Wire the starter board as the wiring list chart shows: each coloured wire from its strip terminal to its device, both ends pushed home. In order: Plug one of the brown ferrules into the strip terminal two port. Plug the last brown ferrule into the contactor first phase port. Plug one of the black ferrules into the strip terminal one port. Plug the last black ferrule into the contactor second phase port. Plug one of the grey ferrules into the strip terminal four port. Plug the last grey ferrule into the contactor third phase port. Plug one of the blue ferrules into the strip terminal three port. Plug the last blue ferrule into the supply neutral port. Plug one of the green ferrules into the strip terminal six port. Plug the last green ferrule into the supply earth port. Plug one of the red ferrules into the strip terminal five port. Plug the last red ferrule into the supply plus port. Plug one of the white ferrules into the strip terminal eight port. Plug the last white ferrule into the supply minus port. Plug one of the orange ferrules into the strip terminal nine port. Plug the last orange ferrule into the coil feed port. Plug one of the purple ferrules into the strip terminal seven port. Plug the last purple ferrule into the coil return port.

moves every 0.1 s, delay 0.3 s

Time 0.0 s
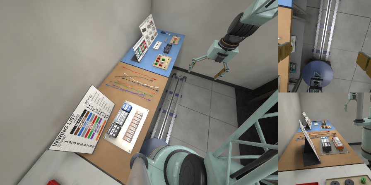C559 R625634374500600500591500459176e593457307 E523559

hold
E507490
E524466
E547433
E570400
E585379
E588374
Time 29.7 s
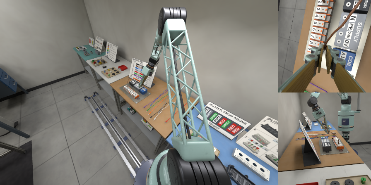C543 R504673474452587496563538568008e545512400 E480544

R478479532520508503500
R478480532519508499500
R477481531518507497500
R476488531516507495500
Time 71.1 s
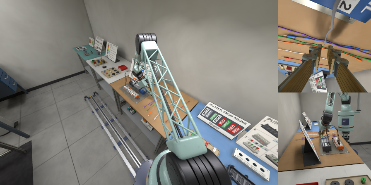C543 R548699446559569459557500582018e514547412 E480544

hold
hold
R500500500500500500482
hold
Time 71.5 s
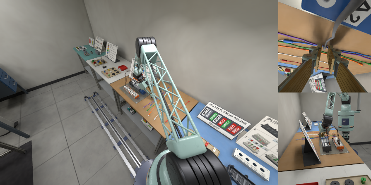C543 R549703446560569459556500583018e514548413 E480544

hold
hold
hold
hold
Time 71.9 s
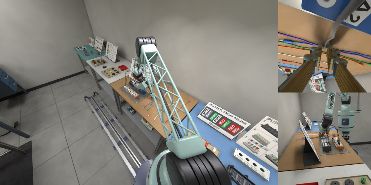C543 R549703446560569459556500583009e514548413 E480544

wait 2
R501494499
R501486499500501501500
R497475502502502506500
R490469508504505513500
R478466517507508524500
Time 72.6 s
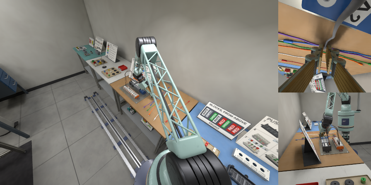C543 R550700445560569459556500583008e514546412 E480544

R467468525510511534500
R462470531513512537500
R461472533516511536500
R460473533517510533500
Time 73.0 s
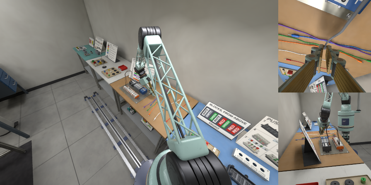C543 R543689450541583462560506579008e524526405 E480544

R460472533519509530500
R461472533520509526500
R463472533520508521500
R463473532520508517500
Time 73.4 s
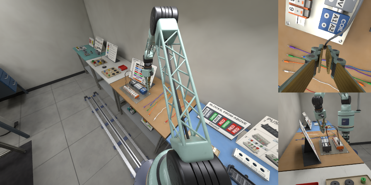C543 R526677463496598480565518574008e537508397 E480544

R463474532519508513500
R463475531519507509500
R464478531519507506500
R465491530516506503500
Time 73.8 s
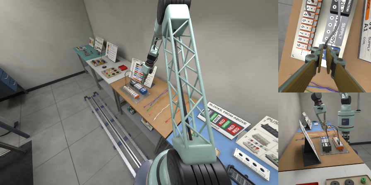C543 R508665478469594512570514570008e539497389 E480544

R468507530513505502500
R472529529508503501500
R478544524505502501500
R485547518
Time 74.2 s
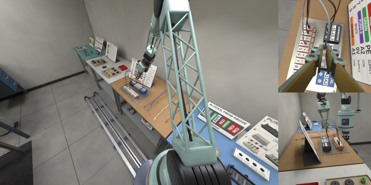C543 R496660489467589532574504567008e531496388 E480544

R490538513
R494524507
R497514503
hold
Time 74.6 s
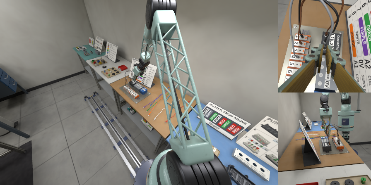C543 R487678498467587537575501566008e526510397 E480544

R500502500
hold
hold
hold
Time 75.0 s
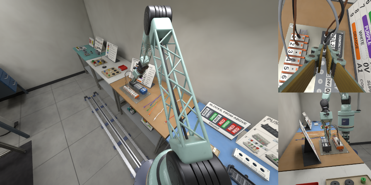C543 R487682499467586538576500565008e525513399 E480544

R500501500501500499500
R500503500
R500504500502500498500
R501505500
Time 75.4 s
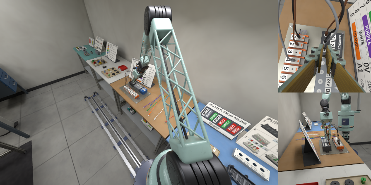C543 R487682499467586538576500565008e525513399 E480544

R501505500
R500505500
R500505500
R500506500
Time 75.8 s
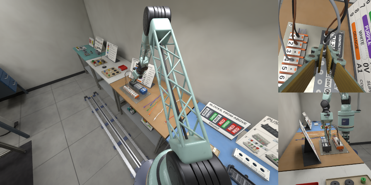C543 R487684499469586540576497565008e524514399 E480544

R500506500
R500507500
R500508500
R501508499
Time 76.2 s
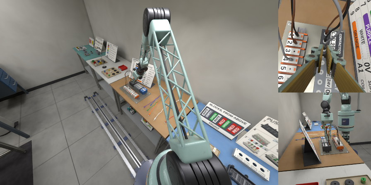C543 R487685499468586540576498565008e524515400 E480544

R501510499
R500511499
R500513499
R500513499
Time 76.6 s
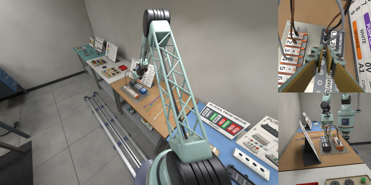C543 R487686499468586540576498566008e524516401 E480544

R501511499
R501512499
hold
hold
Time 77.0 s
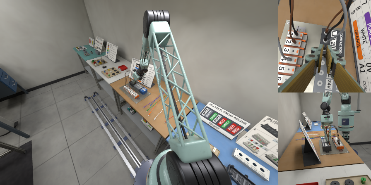C543 R487688500468585541576497565008e524517401 E480544

R500506499
R500501499498500498510
R500500500
R500500500
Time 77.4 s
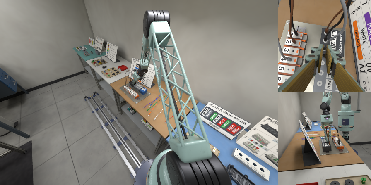C543 R487688500467585540575498566008e525517401 E480544

hold
R500498499
R502493497
R505485494500501501500
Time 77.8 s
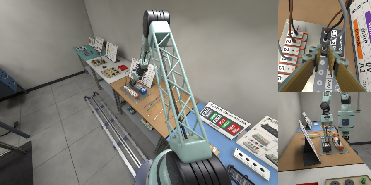C543 R487688499469587539575498566019e524517401 E480544

R511475487498503504500
R518469479494505507500
R524470473488508512500
R527475468482511517500
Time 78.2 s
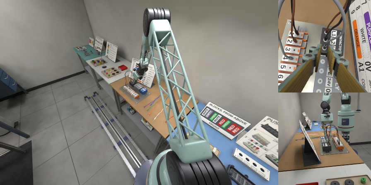C543 R488683497468586540576498565019e526511398 E480544

R530485466478513519500
R530493465475513519500
R531500465472513518500
R533507463468512516500
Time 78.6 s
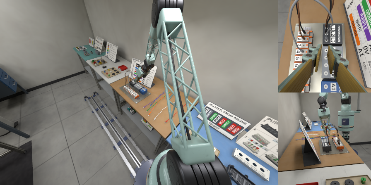C543 R498672486458585531583523551019e540502393 E480544

R534510462466512514500
R535513461464511510500
R535512461462510507500
R536513460460508503500
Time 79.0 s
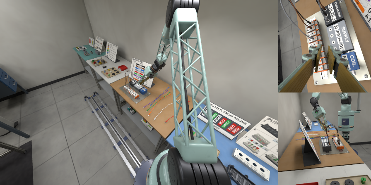C543 R511672471442581509581556518019e558508397 E480544

R537514459459507500500
R537513458458505495500
R537513459457504490500
R535515461458502486500
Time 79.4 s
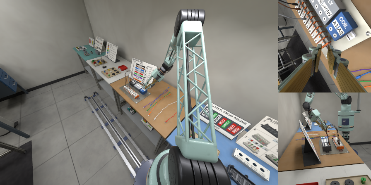C543 R525676454435573478575560473019e571523404 E480544

R532519463462500485500
R522526470471498487500
R513531478480497490500
R504528487
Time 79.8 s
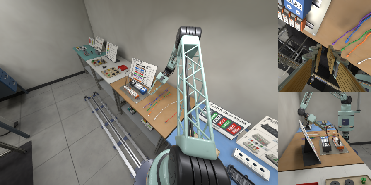C543 R542683436442557442578518440018e576543412 E480544

R500521493496498498500
R499511497
hold
hold
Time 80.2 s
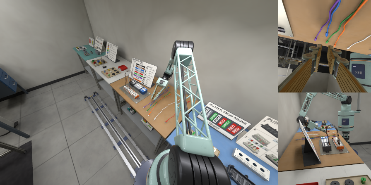C543 R545693430448550431580501440019e576558417 E480544

R500501499
R497507496
R494514492
R492521489
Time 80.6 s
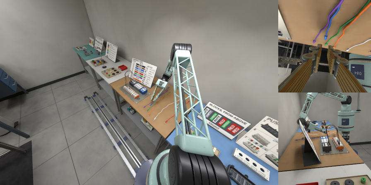C543 R544695430448550431580500440019e575559417 E480544

R492523488
R494517490
R496509495
R498503498
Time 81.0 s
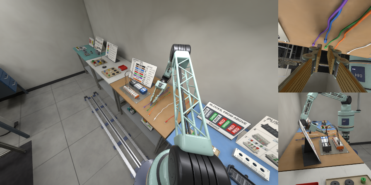C543 R542701426448550430580500441019e574563418 E480544

hold
R500500500
R500500500500500500481
hold
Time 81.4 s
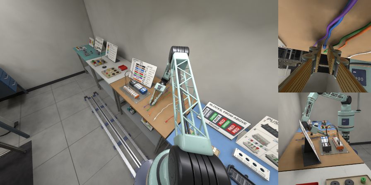C543 R540705424448550430580500441018e573564418 E480544

hold
hold
hold
hold
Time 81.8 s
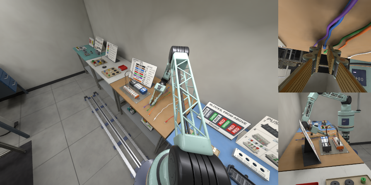C543 R540705424448550430580500441009e573564418 E480544

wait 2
R499494499
R498486498500500499500
R494475493499499497500
R489467487498497494500
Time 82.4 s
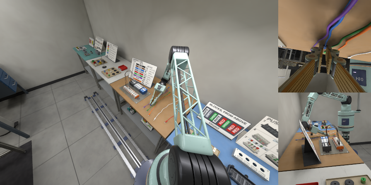C543 R540704424448550430580500440008e573563418 E480544

R481463476497493489500
R475462467496490483500
R469463460497487479500
R467464458498485477500
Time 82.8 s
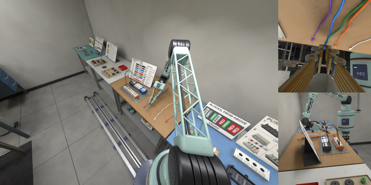C543 R534690416457554427582490444008e566548415 E480544

R467465458500484477500
R468466460502484478500
R470468462504485480500
R471469463505486482500
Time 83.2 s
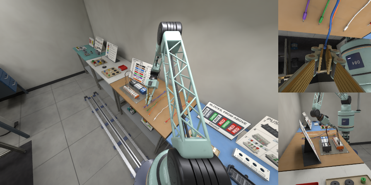C543 R521675399490562422583463459008e538524406 E480544

R471471468507486484500
R470474477511486485500
R470480493514487485500
R471491517518490487500
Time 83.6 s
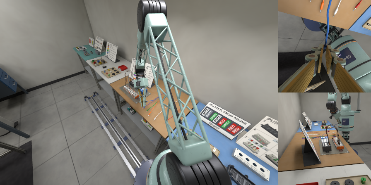C543 R509663385521569431579446471008e511504390 E480544

R472501539520494490500
R473507553522496493500
R473510559524498495500
R473511562525498496500
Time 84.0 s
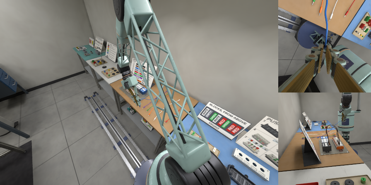C543 R497660394542578453572440465008e492495375 E480544

R474511562525499497500
R473511562524500499500
R473510562524500500500
R473511562524500502500
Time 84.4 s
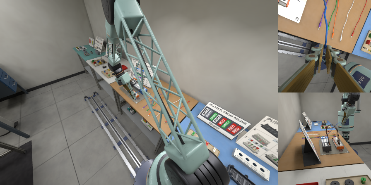C543 R487664416547585476569448450008e483498373 E480544

R473511561524501503500
R474511562524501504500
R473512561522501505500
R472514559521501505500
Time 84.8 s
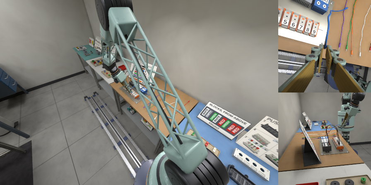C543 R476668442547588500567465434008e477504375 E480544

R475517556519501506500
R483521551516500505500
R493523543512499504500
R500523531507499503500
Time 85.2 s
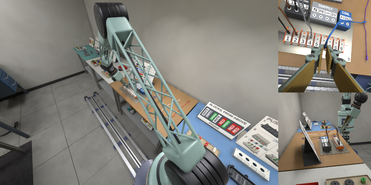C543 R465673466542588521565487425008e473513379 E480544

R505521519504499502500
R505515510
R503510504
hold
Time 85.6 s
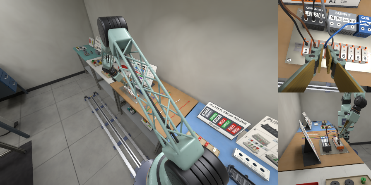C543 R464683480540587530565496424008e472523385 E480544

hold
R501500500
hold
hold
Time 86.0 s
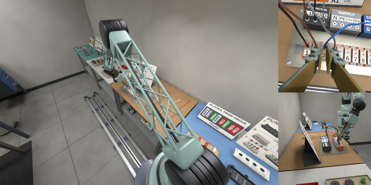C543 R464685480539587531565497424008e472525386 E480544

hold
hold
R500502500501500500500
R500504500502500499500
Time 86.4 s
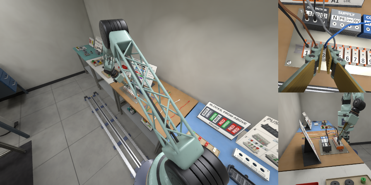C543 R464685480539587531565497424008e472524386 E480544

R500505500
R500505500
R500505500
R500506500
R500506500
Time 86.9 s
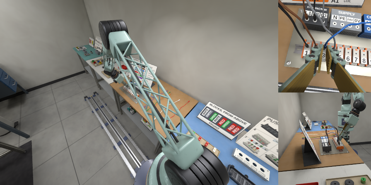C543 R464687480540586532565498424008e471526386 E480544

R500505500
R500506500
R501507500
R501509499
